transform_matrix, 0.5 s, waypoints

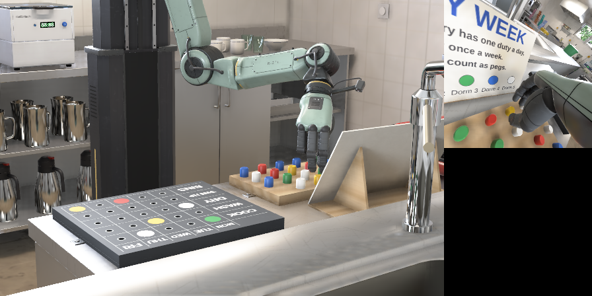R 581 130 52, 0 0 -100, 64 -77 0, 30, tips 20 32 148, 31 80 150, 8 81 149, -13 49 80. Camera 1855 -1032 511, -80 55 -24, 57 82 1
matrix: 0.766 0.642 -0.001 0.581 0.642 -0.766 0.002 0.130 0.001 -0.002 -1.000 0.052; gripper: 0.030; thumb: 0.020 0.032 0.148; index: 0.031 0.080 0.150; middle: 0.008 0.081 0.149; ring: -0.013 0.049 0.080

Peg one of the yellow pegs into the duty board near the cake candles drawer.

matrix: 0.766 0.643 -0.001 0.583 0.643 -0.766 0.001 0.131 0.000 -0.002 -1.000 0.027; gripper: 0.024; thumb: 0.020 0.036 0.148; index: 0.031 0.076 0.150; middle: 0.008 0.077 0.149
